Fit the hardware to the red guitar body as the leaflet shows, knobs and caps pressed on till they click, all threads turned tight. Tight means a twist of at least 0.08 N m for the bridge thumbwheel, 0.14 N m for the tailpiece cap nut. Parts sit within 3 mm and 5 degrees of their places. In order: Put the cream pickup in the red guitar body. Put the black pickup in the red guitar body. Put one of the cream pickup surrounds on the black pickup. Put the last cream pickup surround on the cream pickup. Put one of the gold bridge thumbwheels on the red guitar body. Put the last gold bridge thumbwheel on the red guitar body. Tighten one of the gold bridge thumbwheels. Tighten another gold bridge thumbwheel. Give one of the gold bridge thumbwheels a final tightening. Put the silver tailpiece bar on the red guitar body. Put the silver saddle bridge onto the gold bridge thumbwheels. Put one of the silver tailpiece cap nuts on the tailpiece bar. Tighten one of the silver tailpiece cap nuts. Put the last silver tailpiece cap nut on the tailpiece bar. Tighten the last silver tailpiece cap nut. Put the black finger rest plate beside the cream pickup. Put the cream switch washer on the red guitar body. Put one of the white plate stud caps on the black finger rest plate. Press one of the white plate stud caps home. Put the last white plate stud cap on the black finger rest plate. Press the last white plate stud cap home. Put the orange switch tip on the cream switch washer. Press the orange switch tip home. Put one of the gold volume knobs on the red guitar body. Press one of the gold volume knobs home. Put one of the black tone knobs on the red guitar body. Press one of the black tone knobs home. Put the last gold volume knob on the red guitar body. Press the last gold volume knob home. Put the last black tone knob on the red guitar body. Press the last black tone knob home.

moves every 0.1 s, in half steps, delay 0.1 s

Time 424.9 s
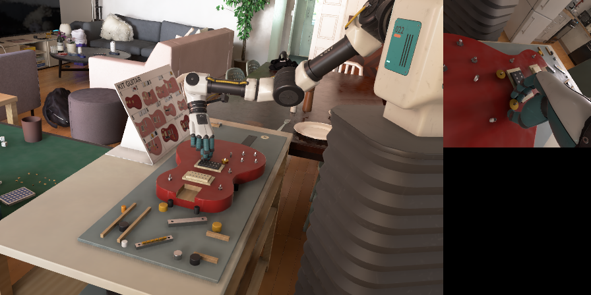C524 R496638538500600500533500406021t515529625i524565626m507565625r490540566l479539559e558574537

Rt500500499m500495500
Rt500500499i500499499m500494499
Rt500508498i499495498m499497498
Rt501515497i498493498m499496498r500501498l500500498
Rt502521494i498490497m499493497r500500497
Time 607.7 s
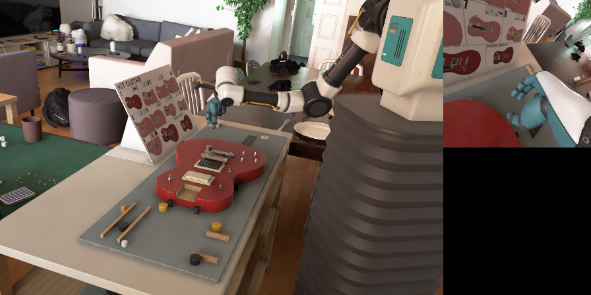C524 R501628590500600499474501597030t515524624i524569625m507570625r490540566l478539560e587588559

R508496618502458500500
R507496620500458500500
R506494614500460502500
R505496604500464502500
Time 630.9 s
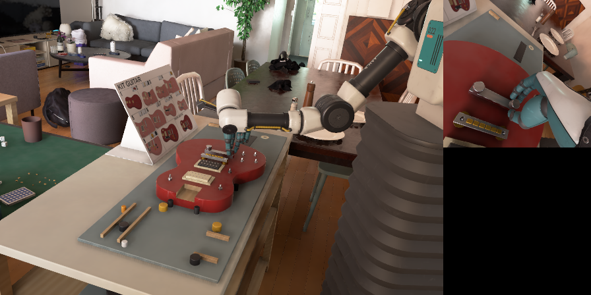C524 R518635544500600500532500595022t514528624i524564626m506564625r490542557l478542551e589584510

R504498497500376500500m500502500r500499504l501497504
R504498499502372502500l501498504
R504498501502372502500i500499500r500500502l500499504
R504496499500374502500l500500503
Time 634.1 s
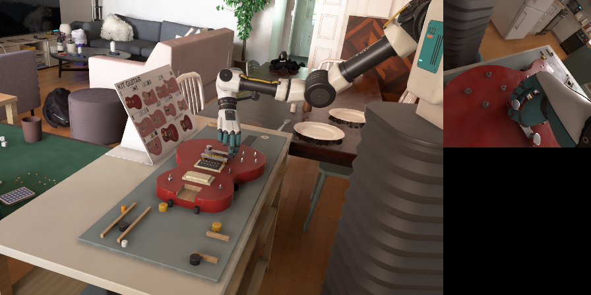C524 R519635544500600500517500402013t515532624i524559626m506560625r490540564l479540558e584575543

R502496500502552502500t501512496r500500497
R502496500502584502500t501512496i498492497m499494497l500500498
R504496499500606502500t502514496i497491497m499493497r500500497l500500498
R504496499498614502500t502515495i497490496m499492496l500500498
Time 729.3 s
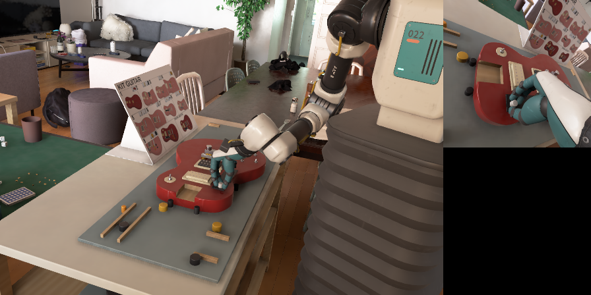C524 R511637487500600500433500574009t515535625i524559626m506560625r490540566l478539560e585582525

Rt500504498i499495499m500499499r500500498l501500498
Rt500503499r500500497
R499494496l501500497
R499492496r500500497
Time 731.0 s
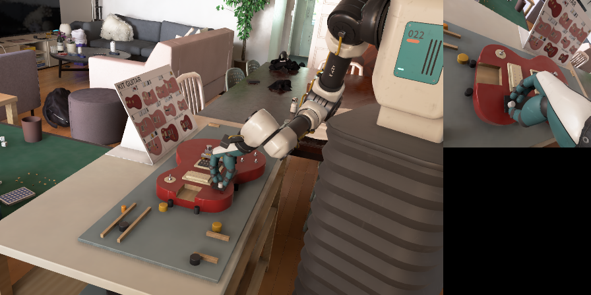C524 R511634487500600500432500573018t515531624i524565626m506565625r490541561l478540555e584581527

R500474498500502500500t500498500l501499503
R499476496r500500502
R499482496i500499500r500500502
Rr500500502l500500501
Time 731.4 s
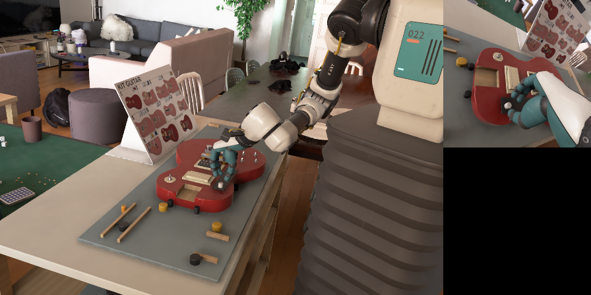C524 R511629487500600500433500574022t515529624i523566625m506565625r490541564l479539559e582580528

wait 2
Rt500498501i500502501m500499500
Rt500490502i499512502m499493496
Rt500476502i497526502m499479476
Rt500467499i495531499m500479459
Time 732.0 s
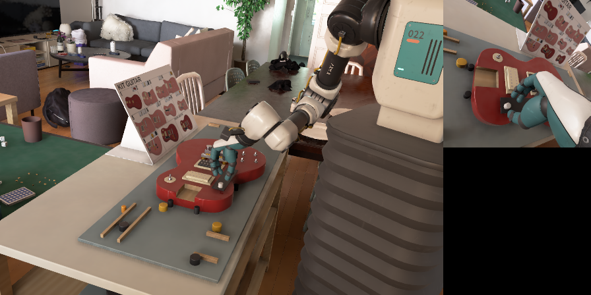C524 R511629487500600500433501574026t515525625i523569627m506563624r490541566l479539559e581579529

Rt501470497i495527496m501489462
Ri495515496m501500477
Rm500501490
Rt500498499m500500495
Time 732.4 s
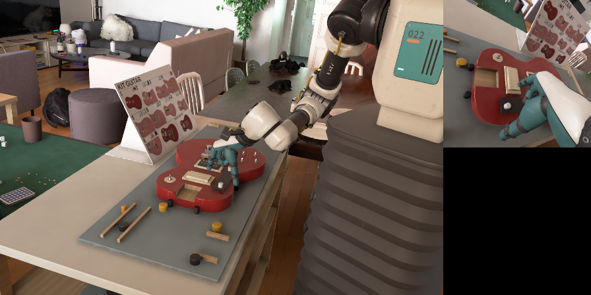C524 R511629487500600500433501574069t515490624i517604624m506543579r490541566l479539559e581579529

hold
R495496495502496502500t499511501i499483501
R486494488502488502500t499517502i499482502
R471492478502476502500t500516501i500486501
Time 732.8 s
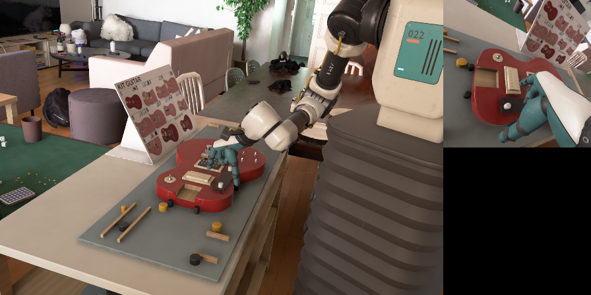C524 R511629487500600500432500573066t515491623i515600625m506543574r490541566l479539559e581580529

R453492468500460500500t500513500i500488500
R438494460500448500500t500512500i500489500
R429496453500438500500t500513500i500489500
R422498448500432500500t500511500i500488500
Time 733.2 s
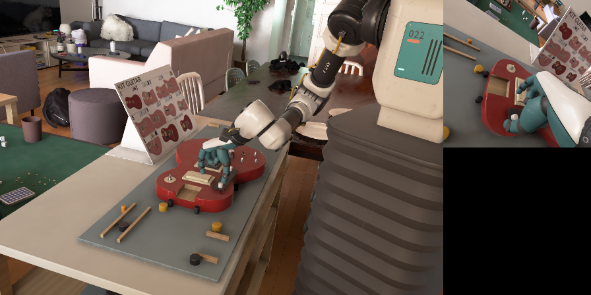C524 R502628482500600501416499555037t515510624i515580626m506543574r490541566l479539559e574578531

R420496449500430500500t500509500i500487500
R420496451500430500500t500509500i500494500
R421496455500430500500t500499500i500497500
R424498460498430500500t501504499i501493498m500500498r500500499l500501499
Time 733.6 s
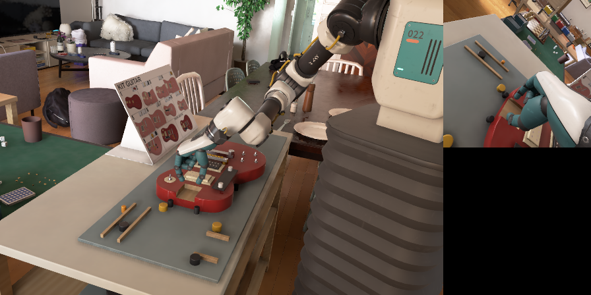C524 R487628473500600501401500511017t515523625i515567626m506543574r490541566l479539559e557569536

R425498466498430500500t500505500i500497500m500501500r500499500l500501500
R427498472500430500500t500504499i500497499
R428496478500434500500t500505499i500496499m500500498r500500497l500500498
R433496485500438500500t500501500i500501500m500500501r500501500l500499500
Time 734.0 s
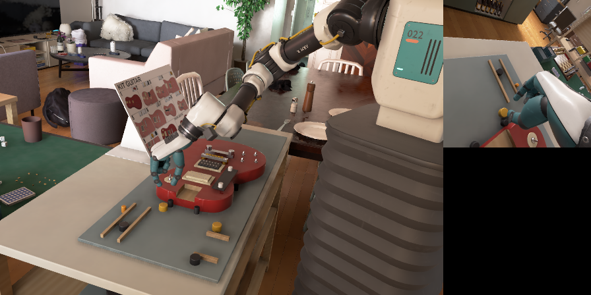C524 R472628467500600501407501464011t515528624i516564625m506544573r490540566l478540559e541557538

R442496492498446500500r500500501
R451496495498450500500m500500502
R453496496500454500500
R455500498500454500500
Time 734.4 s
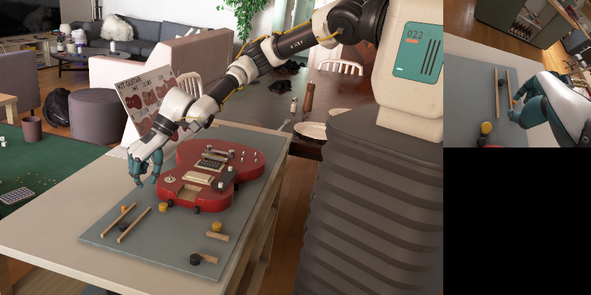C524 R460628465500600501427501431010t515529624i516564625m506544574r490540566l478539559e532553534

R457504498500456500500
R457508498500454500500
R457522498500454500500
R463536497500458500500
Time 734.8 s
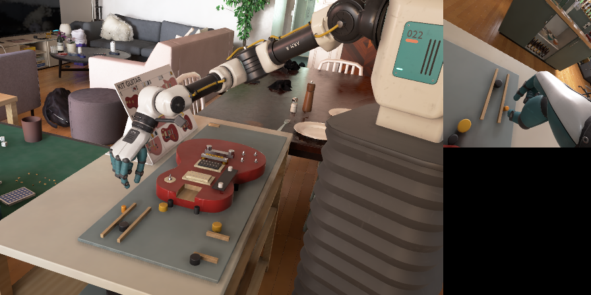C524 R450629465500600501451501413011t515528624i516564625m506544574r490540566l478539559e527558526

R481540495500474500500
R495532495500488502500
R502516500
hold
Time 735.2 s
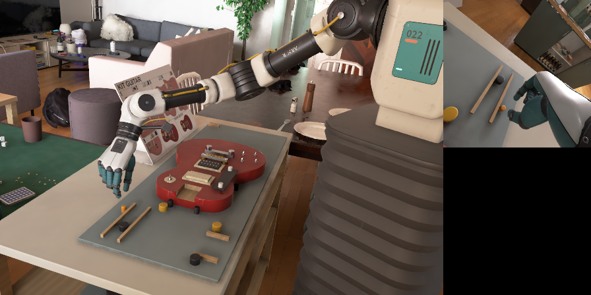C524 R445637465500600500469501405011t515528624i516564625m506544574r490540566l478539559e523567512

hold
R502496500
hold
hold
hold
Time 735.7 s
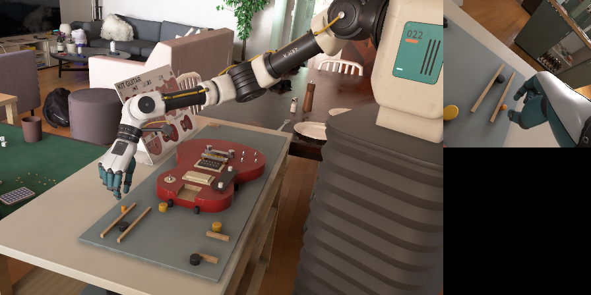C524 R445638465500600501470501405011t515528624i516564625m506544574r490540566l478539559e523567512

R502494502
hold
hold
hold
R506508497
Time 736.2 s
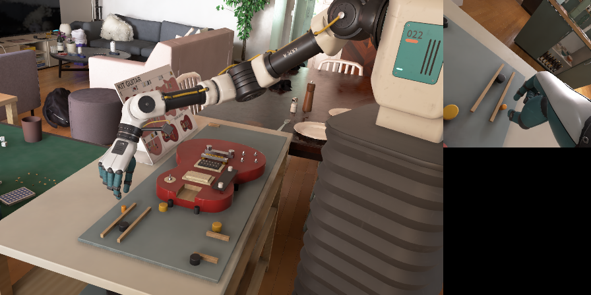C524 R445638465500600501470501405011t515528624i516564625m506544574r490540566l478539559e523567512

R510520497498500498500
R508536497
R504542497
R504540497
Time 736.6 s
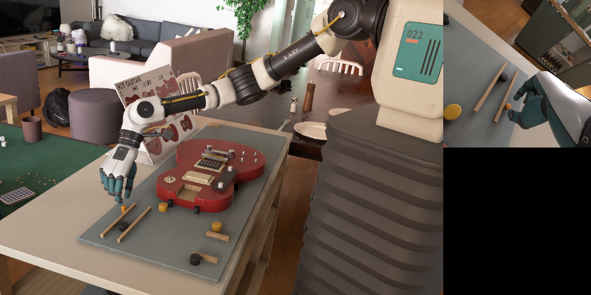C524 R446643465500600500470500405011t515528624i516564625m506544574r490540566l478539559e524569510

R504528497
R502512500
hold
hold
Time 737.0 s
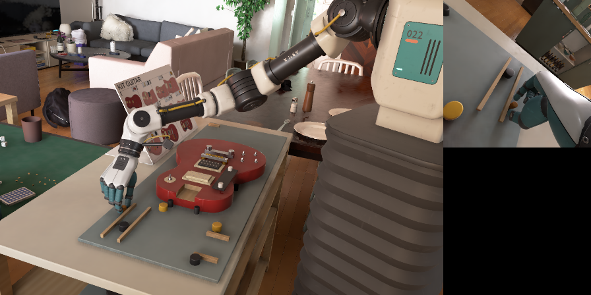C524 R446648465500600500470500405011t515528624i516564625m506544574r490540566l478539559e524572505

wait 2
Rt500505500i500496500
hold
Rt500505500i500496500
Rt500504500i500496500
Rt500504500i500496500
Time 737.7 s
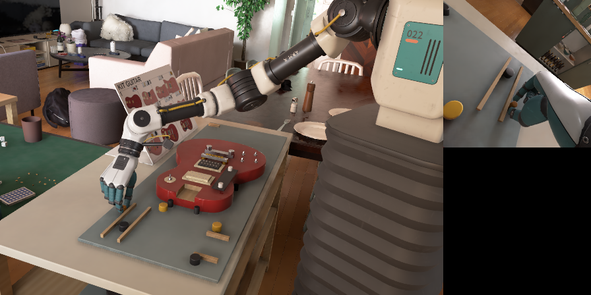C524 R446648465500600500470500405004t515533624i516561625m506544574r490540566l478539559e524572505

Rt500501500i500499500
Rt500504498i501495498m500500499r500501499
Rt501509497i502491497m500500497r500500497l501501497
Ri501492497
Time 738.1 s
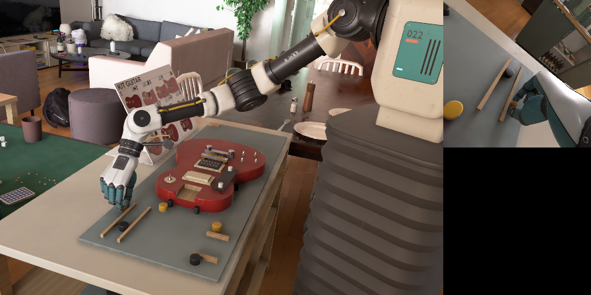C524 R446648465500600500470500405002t515534624i516559625m506544574r490540566l478539559e524572505

R502486498m500500497r500500497
R504472499t500506499i500495499m500500497r500500497l501501498
R504450501500498502500t500504499i500497499m500500497r500500497l500500498
R507434505500494500500m500500497r500501497l500500498
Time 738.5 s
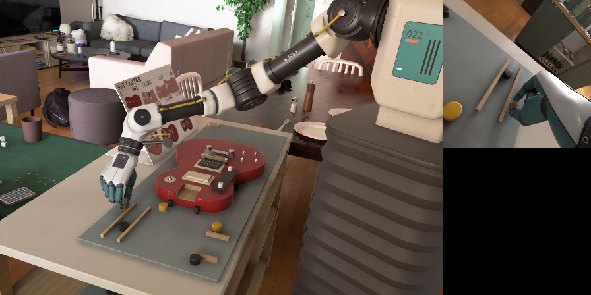C524 R446646465500600500470500405001t515535624i516558625m506544570r490540562l479540556e524571506

R516420514500482500500m500500497l500501498
R526420527500466500500t501505499i501496499l500501499
R538438539500450500500t501506498i501495498r499501499
R543460548500440498500t501507498i501494498m500500499
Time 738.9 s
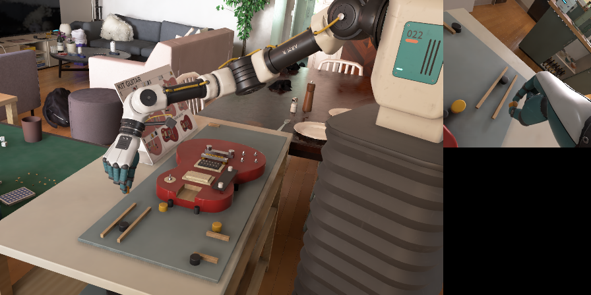C524 R448633468500600500481500402002t515535624i516559625m506544567r490541559l479541553e523562517

R548482552500434498500t501508498i501493498m500500498r500501499l500500499
R550490554500432498500i501492498m500500497r500501498l500501498
R550496554500432498500
R550496556500430500500t501508497m500501498r500501498
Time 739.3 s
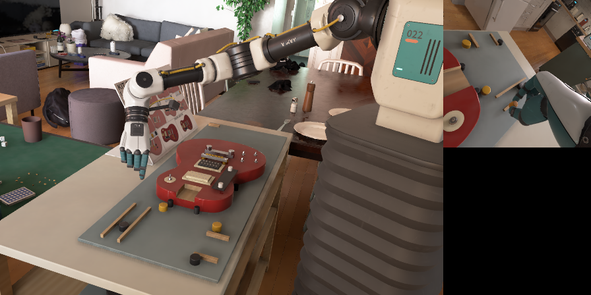C524 R457628477500600500523500403001t515535624i516558625m507544565r490542558l478541552e521554522

R552498555500430500500
R552498555500432498500
R548502552502438498500
R538504543502448498500
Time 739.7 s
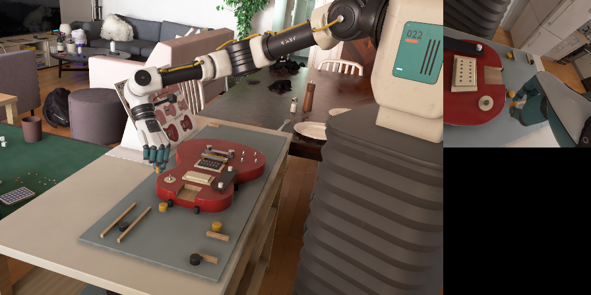C524 R466628488499600500565500424001t515535624i516558625m507545563r490543556l478542551e520553523

R528510530500462500500
R521514517500476498500
R511510507500488498500
hold
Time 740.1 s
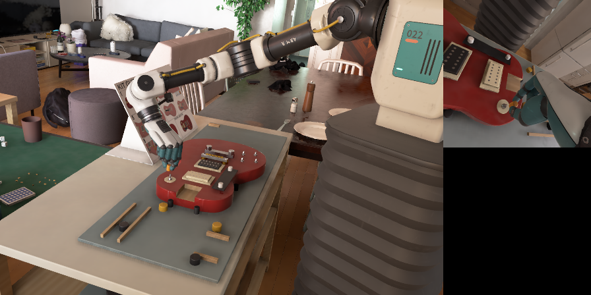C524 R472630495500600500583500445001t515535624i516558625m507545563r490543556l478542551e521554523

R504496499
hold
hold
R504498499502500502500
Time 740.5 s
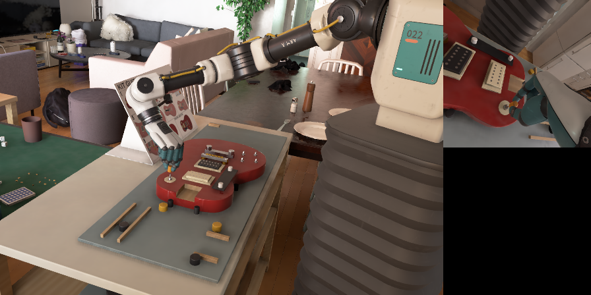C524 R473631495501600500584499446001t515535624i516558625m507545563r490543556l478542551e522555523

R506500501
R506502501502500502500
R504504499
R502508498
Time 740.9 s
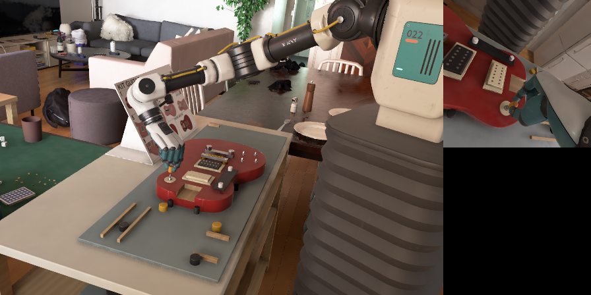C524 R473632496500600501584500446001t515535624i516558625m507545563r490543556l478542551e522555523

R502510498t502508498
R502512498
R504512497
hold
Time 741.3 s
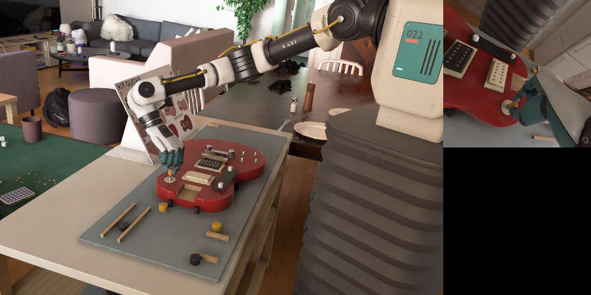C524 R473634496500600501584501446001t515535624i516558625m507545563r490543556l478542551e522557522

hold
hold
R502496500t501506498i501494498
Rt500502499i500498499
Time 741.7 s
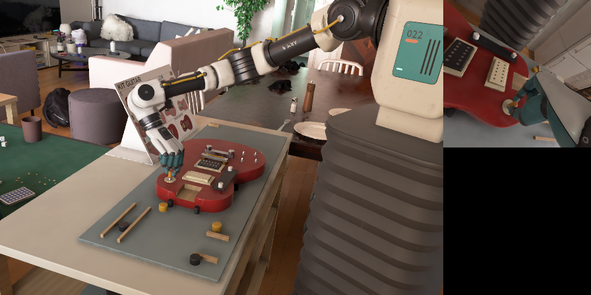C524 R473635495500600501584501446002t516535624i516558625m507545563r490543556l478542551e523558521

R502494500500498500500t500499500i500501500
R502492500t500497500i500503500
R502488498t500495500i499505500
R504482497
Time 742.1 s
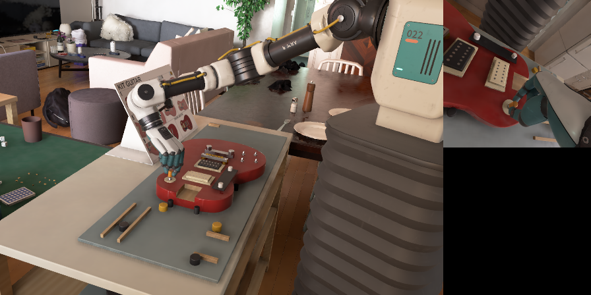C524 R473635496500600501585500447004t515533624i516560625m507545563r490543556l478542551e522558521

R507472495m500500502r500499502l500499501
R513466492i500502500m500499506r500499504l501498505
R522482487500502500500t500499500m500499504l500499503
R528500484m500499507r500498506l501498504
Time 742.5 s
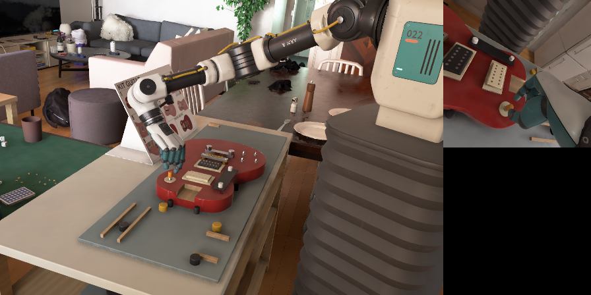C524 R474631495500600501585501447010t515529624i515565625m507545565r490542558l478541553e522553524

R520514487r500499505l501498503
R509518493m500500505r500499505
R502518498r500500502l500500502
R504520497t499499501m499500502r500500501
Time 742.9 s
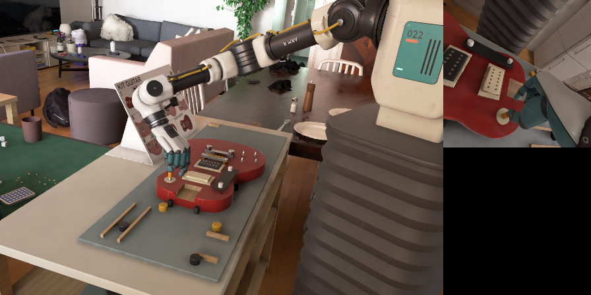C524 R477632493500600501584501446010t516529624i515566625m507543572r490540565l479538558e523553526

R504520497t498498501
Rm500500501l500501501
hold
Rt497497502
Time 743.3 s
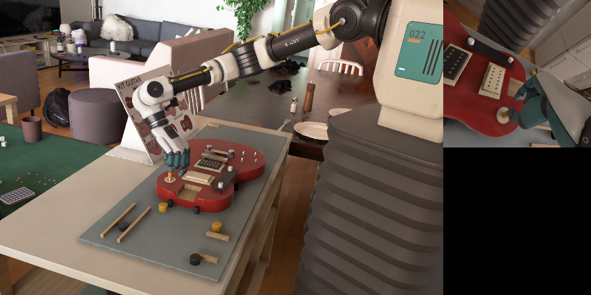C524 R477633493498600502584503446009t517530623i515566625m506543574r490540565l479539559e523554525

R506520497t497496502
R506514497
R506504497t496494502
R500492502t496494502
R491484505
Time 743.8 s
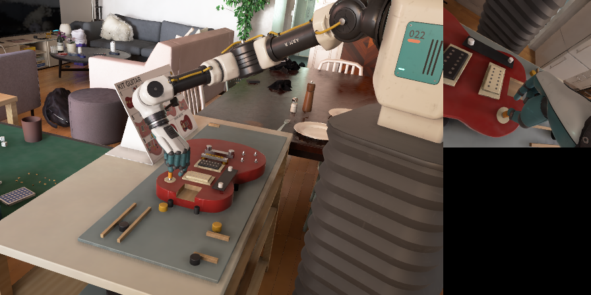C524 R477632493498600502584502446009t516530624i515566625m507543574r490540565l478539560e523554526

R481486511
R481500511t501501499
R487516508t502503499
R494524503r500500501
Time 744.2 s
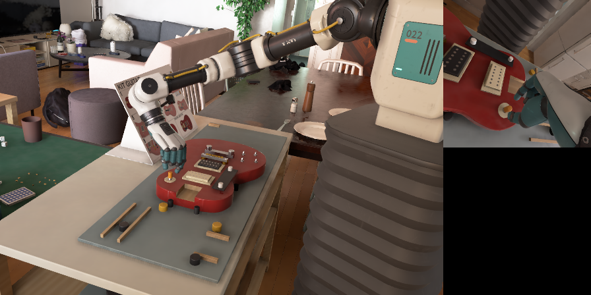C524 R474632495500600501584501446014t513526626i515566625m507543574r490540565l478539560e522554524

R500520500
hold
hold
hold
